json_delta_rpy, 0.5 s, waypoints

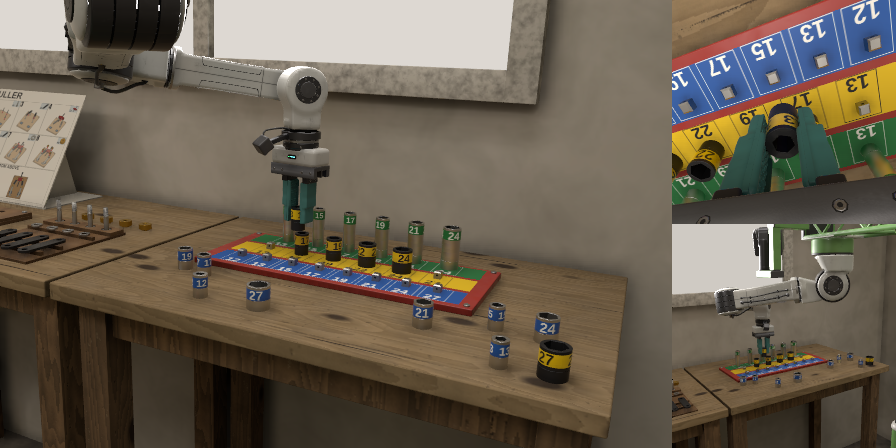R 781 20 88, 0 0 -100, 15 99 0, 25. Base. Camera -248 -522 356, 88 40 -24, 42 -91 4

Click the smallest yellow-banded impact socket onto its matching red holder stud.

{"arm": {"position": {"x": 45.0, "y": 80.7, "z": -19.2}, "rotation": {"roll": 0.1, "pitch": -0.1, "yaw": -2.0}, "grip": 0.01}}
